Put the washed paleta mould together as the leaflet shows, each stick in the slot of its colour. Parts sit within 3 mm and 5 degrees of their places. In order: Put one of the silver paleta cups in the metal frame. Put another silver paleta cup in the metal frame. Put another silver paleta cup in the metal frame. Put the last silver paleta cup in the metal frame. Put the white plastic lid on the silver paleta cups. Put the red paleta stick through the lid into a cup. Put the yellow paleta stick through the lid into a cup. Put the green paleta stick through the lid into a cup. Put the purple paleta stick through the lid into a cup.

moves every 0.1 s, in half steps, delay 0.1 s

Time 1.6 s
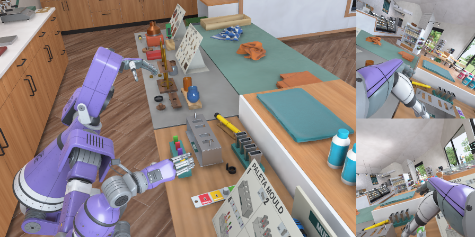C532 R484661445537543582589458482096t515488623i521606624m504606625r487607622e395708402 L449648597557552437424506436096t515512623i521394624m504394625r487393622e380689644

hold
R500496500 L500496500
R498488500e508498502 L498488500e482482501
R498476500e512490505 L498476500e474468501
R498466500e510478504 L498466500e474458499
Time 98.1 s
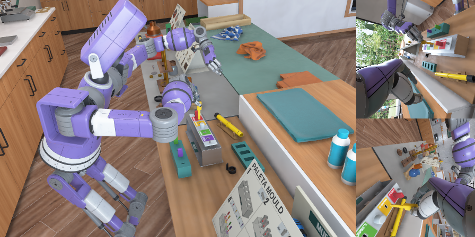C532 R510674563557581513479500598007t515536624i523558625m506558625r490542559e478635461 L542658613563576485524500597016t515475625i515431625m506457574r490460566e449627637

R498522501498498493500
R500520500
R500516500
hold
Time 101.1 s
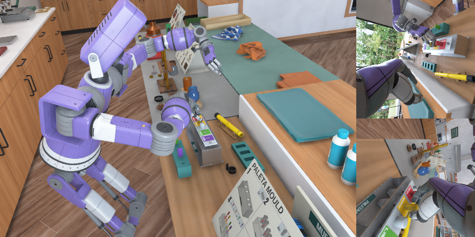C532 R510693563560579512478502597021t514529624i523565625m506565625r490541565e475649462 L542658613563576485524500597016t515475625i515431625m506457574r490460566e449627637

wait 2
R500480500
R498460500
R488456491
R472464480
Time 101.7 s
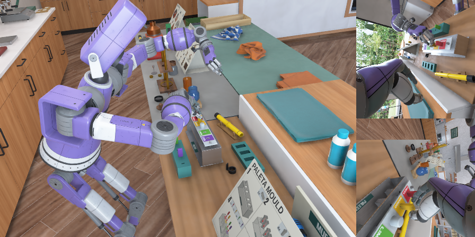C532 R510689563560579512478502597021t514529624i523565625m506565625r490540566e476647462 L542658613563576485524500597016t515475625i515431625m506457574r490460566e449627637

R449480464500500502500
R428498451501500504500
R416514441
R414524441501500502500
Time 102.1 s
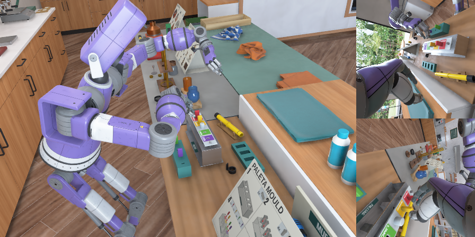C532 R500685556559580512478502597021t514529624i523565625m506565625r490540566e474646453 L542658614563576485524500597016t515475625i515431625m506457574r490460566e449627637

R421536445501500504500
R431544454e473536454
R454546470
R479540486
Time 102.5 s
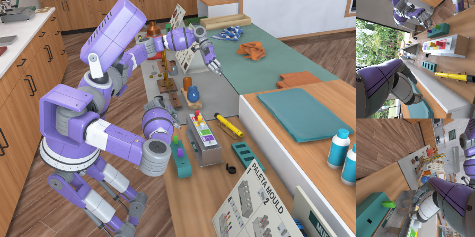C532 R483691545558581513477500597021t514529624i523565625m506565625r490540566e468654441 L542658613563576485524500597016t515475625i515431625m506457574r490460566e449627637

R493526496
hold
hold
hold
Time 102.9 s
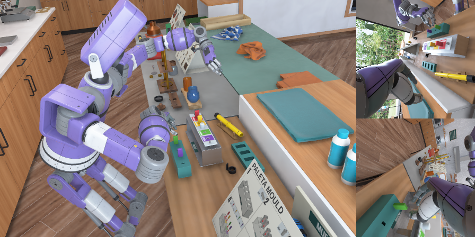C532 R480697543557581513477500597021t514529624i523565625m506565625r490540566e466658439 L542658613563576485524500597016t515475625i515431625m506457574r490460566e449627637

R500512500
R500526498
R500532498
R500530500
